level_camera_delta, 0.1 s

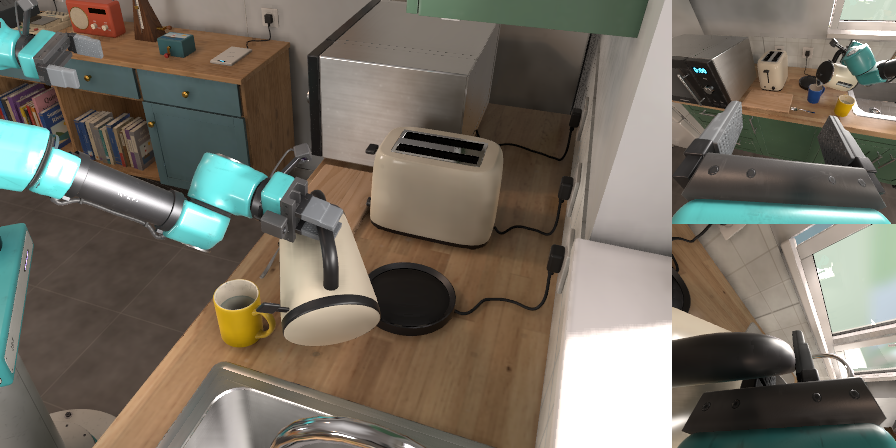R -15 521 699, 91 17 -38, 6 -96 -29, 23. L -498 417 1095, 98 16 -14, -17 20 -96, 94. Camera 787, -1 60 80, 100 1 0

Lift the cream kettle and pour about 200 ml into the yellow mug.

R499498500500500500477 L500500500
